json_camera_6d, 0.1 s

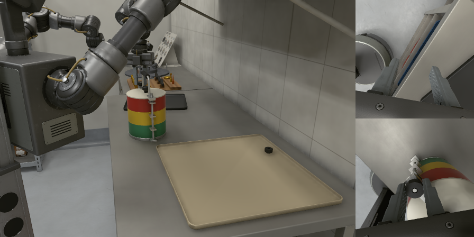R -152 -150 1252, 0 94 34, 99 6 -16, 26. L -407 -193 1579, 1 94 35, 86 -19 47, 49. Base. Camera 484, 0 -94 -35
{"right": {"position": [-0.152, -0.150, 1.252], "rotation": [0.170, -0.338, 0.926, 0.985, 0.057, -0.160], "gripper": 0.026}, "left": {"position": [-0.407, -0.193, 1.579], "rotation": [-0.509, -0.297, 0.808, 0.861, -0.185, 0.475], "gripper": 0.049}, "base": [0.000, 0.000, 0.000]}

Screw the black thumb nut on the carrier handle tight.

{"right": {"position": [-0.152, -0.151, 1.252], "rotation": [0.577, -0.281, 0.767, 0.816, 0.198, -0.542], "gripper": 0.032}, "left": {"position": [-0.407, -0.193, 1.579], "rotation": [-0.509, -0.297, 0.808, 0.861, -0.185, 0.474], "gripper": 0.049}, "base": [0.000, 0.000, 0.000]}
